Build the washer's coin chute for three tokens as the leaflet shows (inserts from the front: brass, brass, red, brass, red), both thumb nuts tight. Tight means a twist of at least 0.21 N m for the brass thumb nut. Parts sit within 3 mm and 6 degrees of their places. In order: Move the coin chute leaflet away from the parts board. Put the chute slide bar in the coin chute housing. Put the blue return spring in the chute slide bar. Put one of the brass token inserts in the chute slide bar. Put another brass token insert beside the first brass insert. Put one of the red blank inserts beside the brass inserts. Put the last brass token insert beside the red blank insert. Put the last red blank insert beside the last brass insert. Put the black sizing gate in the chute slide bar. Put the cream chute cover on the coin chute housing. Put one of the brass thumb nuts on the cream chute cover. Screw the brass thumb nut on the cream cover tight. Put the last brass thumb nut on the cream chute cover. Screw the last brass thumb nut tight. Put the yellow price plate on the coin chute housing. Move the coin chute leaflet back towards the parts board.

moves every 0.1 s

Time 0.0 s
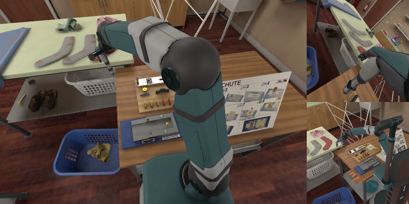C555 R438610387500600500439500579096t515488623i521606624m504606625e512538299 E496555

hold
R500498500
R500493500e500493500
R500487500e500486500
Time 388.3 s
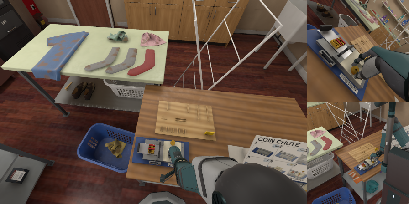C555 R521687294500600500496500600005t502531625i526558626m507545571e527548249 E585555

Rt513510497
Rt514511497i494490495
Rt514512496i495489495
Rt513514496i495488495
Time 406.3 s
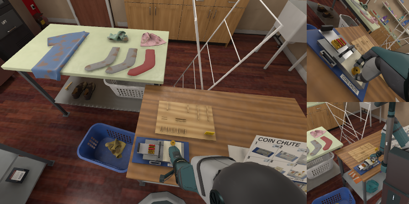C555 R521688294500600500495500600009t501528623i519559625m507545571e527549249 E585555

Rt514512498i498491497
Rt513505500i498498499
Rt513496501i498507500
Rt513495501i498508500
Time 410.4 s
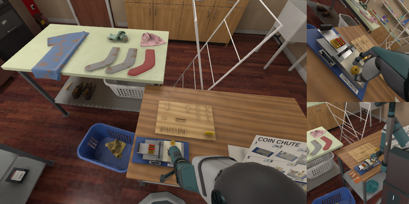C555 R521688294500600500496500600012t501527624i529563625m507545568e527548249 E585555

Rt499510500i502491499m500500502
Rt508513499i495488497
Rt511514498i492486495
Rt513509499i494490497
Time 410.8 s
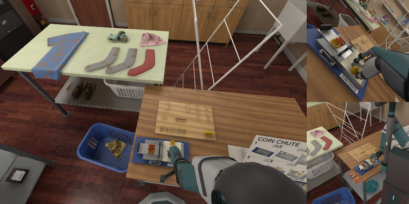C555 R521688294500600500496500600003t501533624i528557625m507545569e527548249 E585555

Ri494491497m500500501
Rt513509498i494491496
Rt513510498
Rt515510497i494491495
Rt516511497i494491496
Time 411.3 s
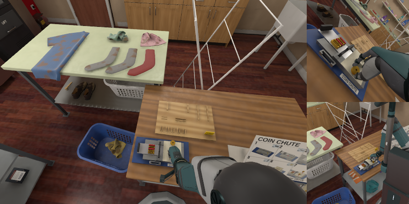C555 R521688294500600500496500600006t501531623i523558625m507545570e527549249 E585555

Rt517511497i494491496
hold
Rt518513497i497489496
Rt514497501i496504500
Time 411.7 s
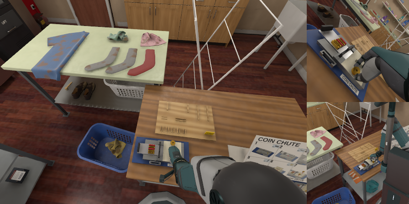C555 R520688294500600500495500600009t501528623i518560625m507545570e527549249 E585555

Rt514495501i497507500
Rt512495501i498507500
Rt500498500i504504500
Rt491501500i510499500
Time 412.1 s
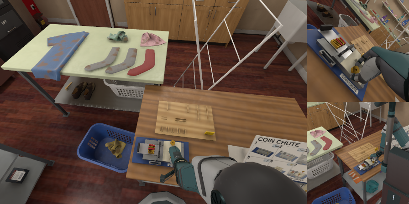C555 R521688294500600500496500600018t513523624i518567625m507545570e527548249 E585555

Rt486506500i514495500
Rt487508500i512493500
Rt495509500i505492500
Rt504511499i497489498
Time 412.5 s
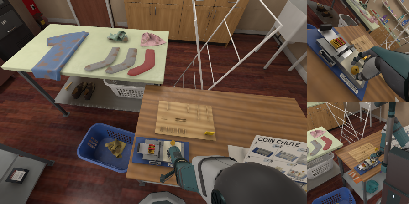C555 R521688294500600500496500600006t500531624i531559625m507545570e527548249 E585555

Rt510514499i492486496
Rt513510500
hold
Rt512509498i494491496
Rt513510498
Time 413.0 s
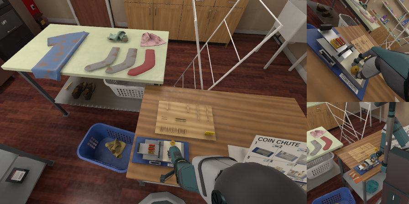C555 R521688294500600500496500600004t502532625i527557625m507545570e527548249 E585555

Rt514510497i494491495
Rt515511497i494491496
Rt516511497i494490496
Rt517512497i495490496
